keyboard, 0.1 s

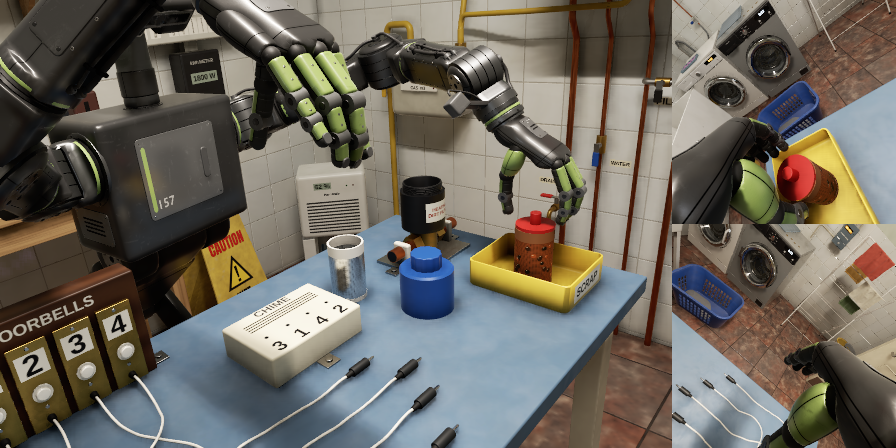R -38 108 465, 0 100 0, 80 0 -60, 96, tips 15 -12 123, 21 106 124, 4 106 125, -13 107 122, -28 104 102. L 270 306 740, -1 100 0, -79 -1 61, 64, tips 15 -7 124, 21 -87 126, 4 -87 125, -13 -87 122, -28 -88 109. Base. Camera 430, -3 38 93, 100 9 0

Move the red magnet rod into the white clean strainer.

L> x6 thumb 0 -7 0 index 0 5 0 middle 0 7 0 ring 0 5 0 little 0 6 0
